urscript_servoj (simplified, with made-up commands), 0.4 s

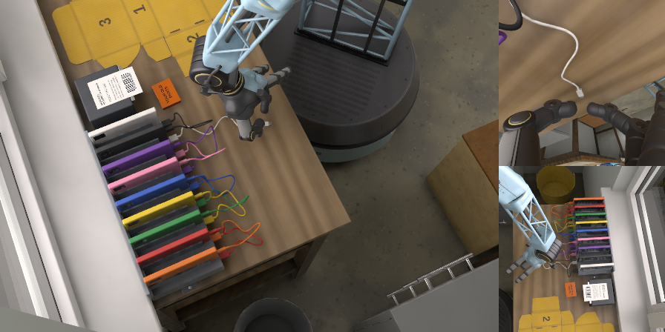R joints -2 55 -25 119 -116 -45 -81, 524 -80 779, -13 38 -92, -99 -10 10, 15, tips 0 -20 157, 30 124 157, 0 18 160, -30 122 159. Torso joints 564. Camera 1074 107 2052, -31 -13 -94, -38 92 0
servoj([-0.0287, 0.9663, -0.4393, 2.0843, -2.0316, -0.7886, -1.4167])
rq_move(230)
set_thumb([0.000, -0.020, 0.157])
set_index([0.030, 0.124, 0.157])
set_middle([0.000, 0.018, 0.160])
set_ring([-0.030, 0.122, 0.159])
set_torso([0.564])

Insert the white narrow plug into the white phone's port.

servoj([0.0127, 1.0026, -0.4220, 2.0345, -2.0712, -0.8666, -1.4395])
rq_move(229)
set_index([0.030, 0.125, 0.156])
set_middle([0.000, 0.019, 0.160])
set_ring([-0.030, 0.126, 0.156])
